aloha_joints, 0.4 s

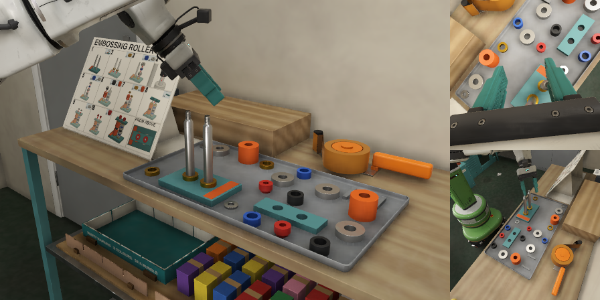R joints 29 113 -96 115 -107 94 119, 792 98 214, 53 -36 -77, -56 -83 0, 57. Torso joints 404. Camera 247 -585 432, 60 71 -37, 76 -64 0
[0.505, 1.965, -1.680, 2.004, -1.861, 1.648, 2.082, 0.60, 0.404]

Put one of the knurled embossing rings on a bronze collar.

[0.595, 1.849, -1.767, 1.775, -1.943, 1.490, 1.875, 0.67, 0.404]
